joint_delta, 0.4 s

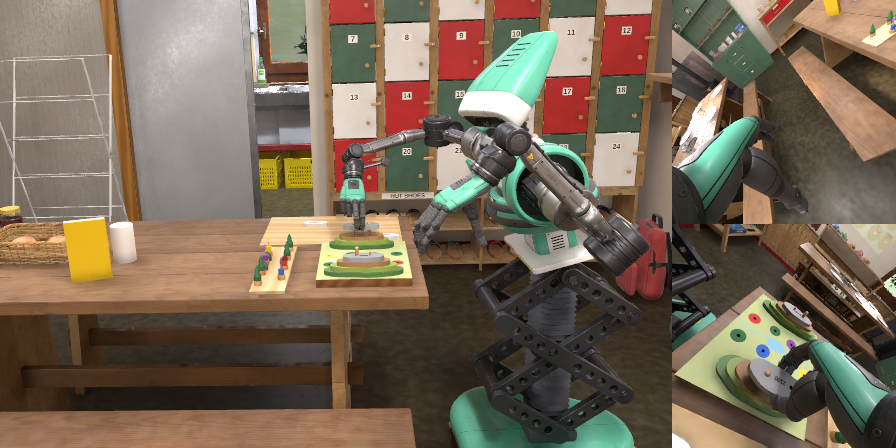R joints 121 68 -112 101 129 -64 -64, 495 -231 97, -2 0 -100, 8 100 0, 36, tips 15 22 124, 23 73 125, 6 73 125, -10 43 56, -22 42 51. L joints -26 71 85 105 88 -98 -4, 374 544 285, -1 0 -100, -100 0 1, 96, tips 15 12 123, 21 -106 124, 4 -106 125, -13 -107 122, -28 -104 102. Torso joints 153. Base. Camera 626 1753 693, -3 -96 -29, -100 4 -3

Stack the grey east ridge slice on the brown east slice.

R487499499499496511493485t503530490i498483496m500485495r500500500l500500500
